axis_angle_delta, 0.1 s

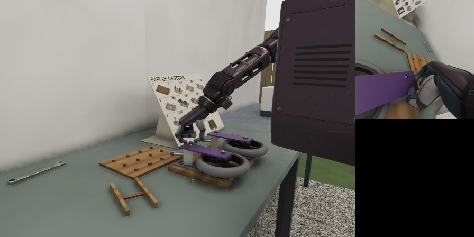R 435 -53 77, -1 -1 -100, 54 84 -2, 11, tips 15 23 90, 14 56 92, 5 37 62, -8 33 55, -18 33 48. Base. Camera -88 435 307, 75 -63 -21, -64 -77 1

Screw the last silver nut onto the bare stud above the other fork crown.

position: 0.2 0.1 0.0; rotation: 0.02 -0.05 1.00 13.0; gripper: 1.0; thumb: 0.0 0.0 -0.1; index: 0.0 0.0 0.0; middle: 0.0 0.0 0.0; ring: 0.0 0.0 0.1; little: 0.0 -0.1 0.3
base: 0.0 0.0 0.0
